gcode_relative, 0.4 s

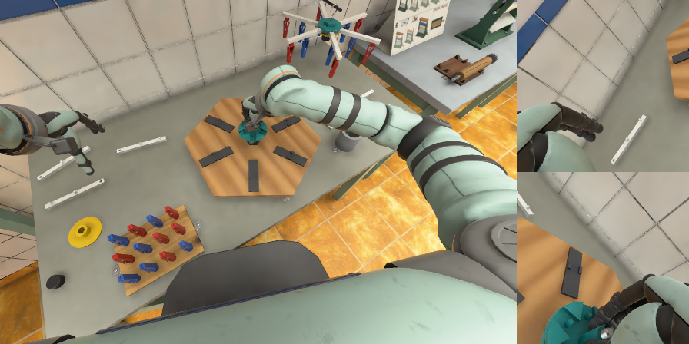R 490 -78 146, 0 0 -100, 93 36 0, 8, tips 13 30 104, 18 51 105, 3 51 105. L 396 254 250, 0 0 -100, -100 0 0, 81, tips 13 10 103, 18 -89 104, 3 -90 105. Base. Camera 107 -12 588, 47 -11 -88, -19 -98 2

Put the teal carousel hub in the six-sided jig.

T1 G91 G1 X0.3 Y-0.4 Z-31.3 A0.0 B0.0 C0.0 S0.0
